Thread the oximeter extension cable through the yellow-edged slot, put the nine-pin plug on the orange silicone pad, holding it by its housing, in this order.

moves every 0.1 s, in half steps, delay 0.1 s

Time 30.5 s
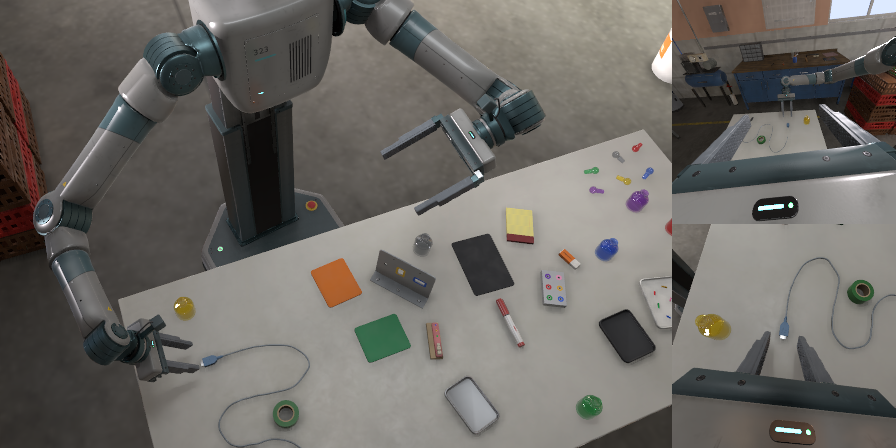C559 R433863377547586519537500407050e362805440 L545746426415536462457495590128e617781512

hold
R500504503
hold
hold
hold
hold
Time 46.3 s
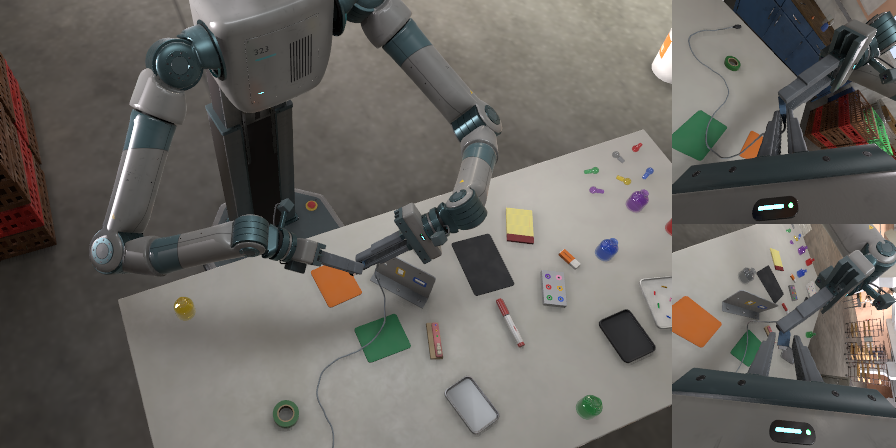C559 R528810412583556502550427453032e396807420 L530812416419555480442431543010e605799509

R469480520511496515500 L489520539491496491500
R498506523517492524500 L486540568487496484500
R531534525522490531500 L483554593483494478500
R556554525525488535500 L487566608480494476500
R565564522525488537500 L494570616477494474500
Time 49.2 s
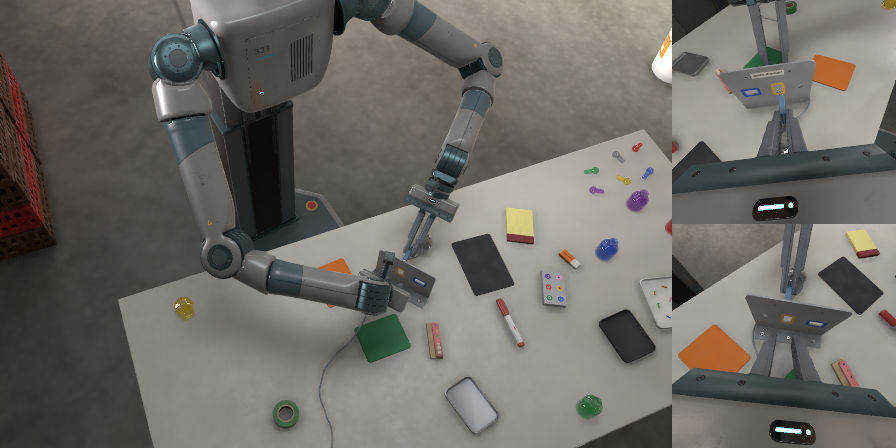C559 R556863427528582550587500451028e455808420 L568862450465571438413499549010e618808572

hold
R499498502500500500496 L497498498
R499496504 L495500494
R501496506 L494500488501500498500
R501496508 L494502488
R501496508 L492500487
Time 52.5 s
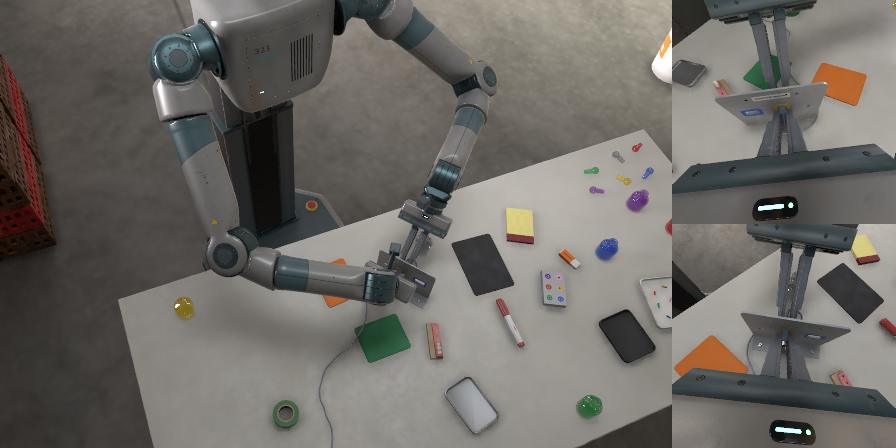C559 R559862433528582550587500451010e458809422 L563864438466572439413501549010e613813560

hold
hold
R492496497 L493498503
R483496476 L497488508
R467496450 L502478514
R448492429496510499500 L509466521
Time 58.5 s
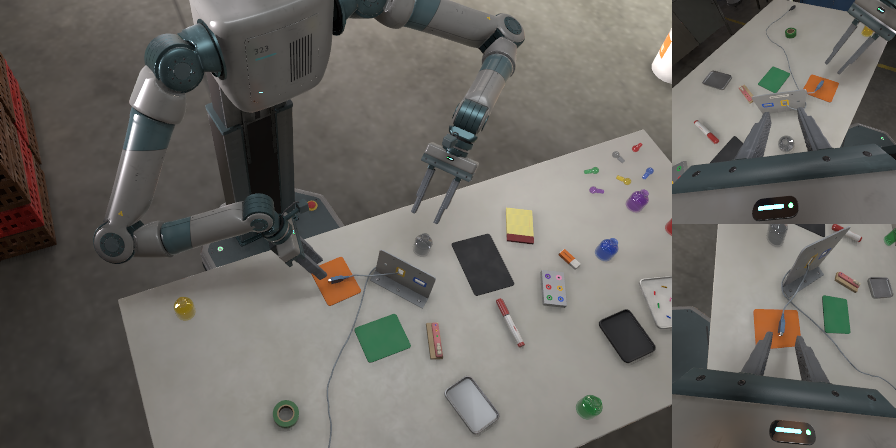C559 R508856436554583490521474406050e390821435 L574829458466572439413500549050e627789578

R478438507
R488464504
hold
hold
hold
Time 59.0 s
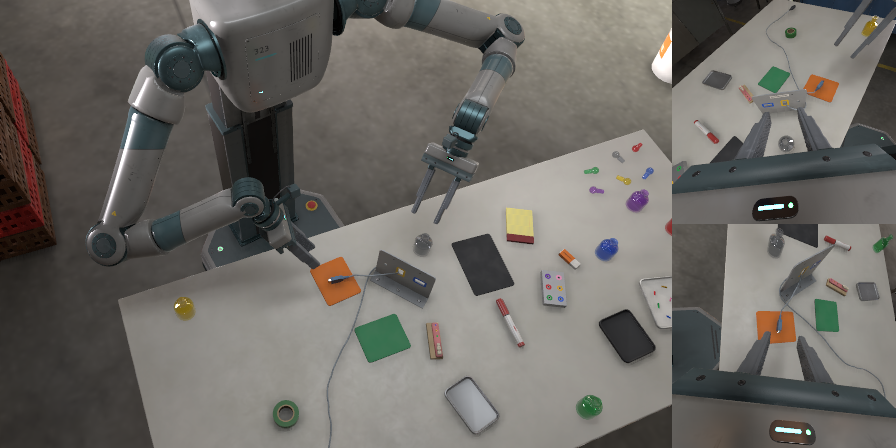C559 R504844437554583490522475406050e389817431 L574829458466572439413500549050e627789578

hold
hold
hold
hold
hold
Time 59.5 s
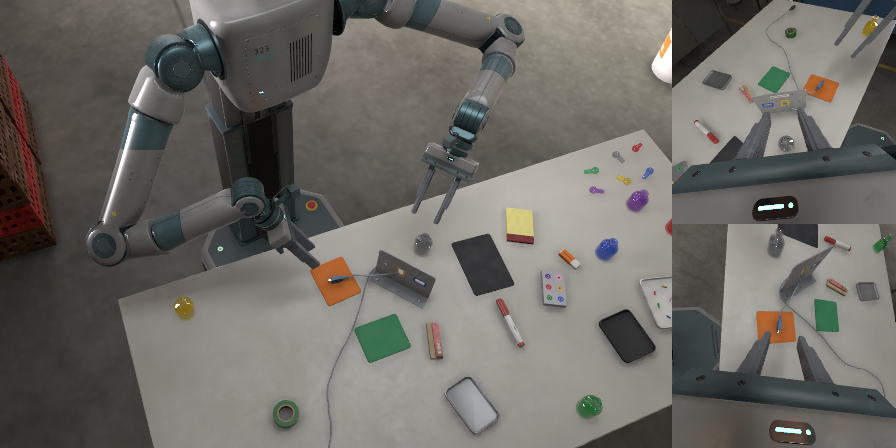C559 R504844437554583490522475406050e389816431 L574829458466572439413500549050e627789578

hold
hold
hold
hold
hold
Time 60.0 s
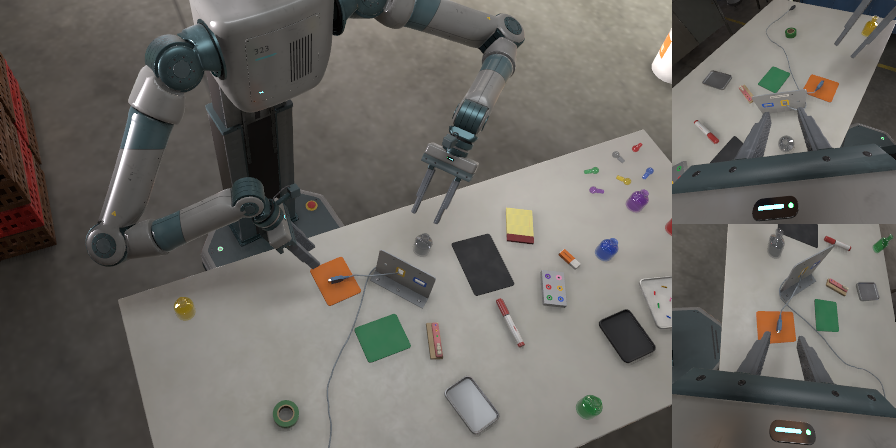C559 R504844437554583490522475406050e389816431 L574829458466572439413500549050e627789578

done
